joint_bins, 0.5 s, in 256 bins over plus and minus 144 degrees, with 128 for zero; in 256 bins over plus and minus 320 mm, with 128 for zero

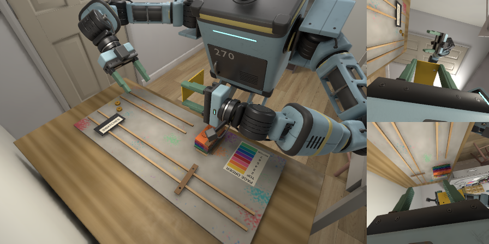R joints 121 55 -83 102 -55 65 -49, 513 -160 212, 2 71 -70, -100 0 -3, 74. L joints 90 45 -65 110 142 -33 22, 480 17 227, 1 -100 -4, -1 -4 100, 55. Torso joints 387. Base. Camera 833 277 561, -55 -43 -72, -60 80 -2

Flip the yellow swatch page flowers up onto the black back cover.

112 131 139 138 134 113 89 172 126 127 129 128 129 128 127 113 129 128 128 128
